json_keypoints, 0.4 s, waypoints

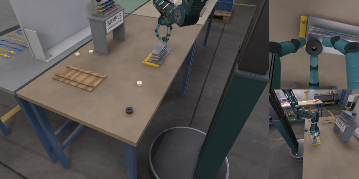R 352 -340 904, 0 0 -100, 31 95 0, 38, tips 0 -27 152, 24 14 152, -23 14 152. Base. Camera -4 763 1442, 35 -67 -65, -89 -45 -2
{"arm": {"points": [352.1, -340.5, 1023.8, 343.5, -367.8, 903.7, 361.2, -312.8, 903.8], "thumb": [0.0, -27.4, 152.1], "index": [23.5, 13.6, 152.1], "middle": [-23.5, 13.5, 152.1]}, "base": [0.0, 0.0, 0.000]}

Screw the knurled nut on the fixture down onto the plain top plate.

{"arm": {"points": [351.6, -340.1, 1023.2, 364.9, -365.8, 903.3, 338.1, -315.1, 903.1], "thumb": [0.0, -25.8, 152.3], "index": [22.4, 12.8, 152.3], "middle": [-22.0, 13.1, 152.1]}, "base": [0.2, 0.0, 0.000]}
